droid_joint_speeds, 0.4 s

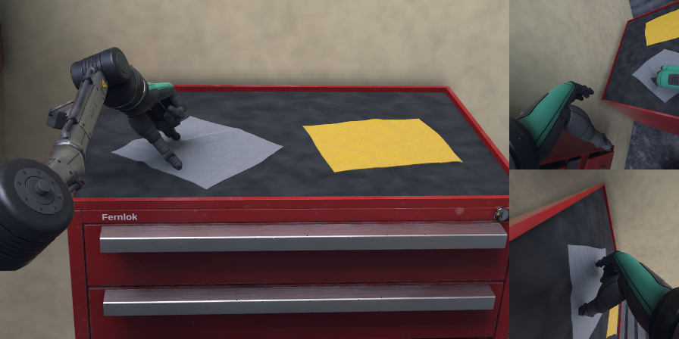R joints 46 29 -46 87 23 -58 -15, 637 -156 972, 42 -40 -81, 69 72 1, 63, tips 14 -6 124, 15 101 125, 6 43 74, -10 41 66, -22 39 60. L joints 69 12 -31 92 26 -111 34, 559 87 1224, 0 0 -100, -100 0 0, 96, tips 15 12 123, 21 -106 124, 4 -106 125, -13 -107 122, -28 -104 102. Torso joints 346. Camera -221 -1036 1541, 69 57 -44, 65 -76 3

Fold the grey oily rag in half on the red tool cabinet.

[-0.11, 0.03, 0.01, 0.24, -0.18, -0.16, 0.22, 0.30, 0.007, -0.007, -0.003, 0.000, 0.012, -0.005, 0.000, 0.000, 0.000, 0.000, 0.000, 0.000, 0.000, 0.000, 0.000, 0.00, 0.00, 0.00, 0.00, 0.00, 0.00, 0.00, 0.00, 0.000, 0.000, 0.000, 0.000, 0.000, 0.000, 0.000, 0.000, 0.000, 0.000, 0.000, 0.000, 0.000, 0.000, 0.000, 0.000]
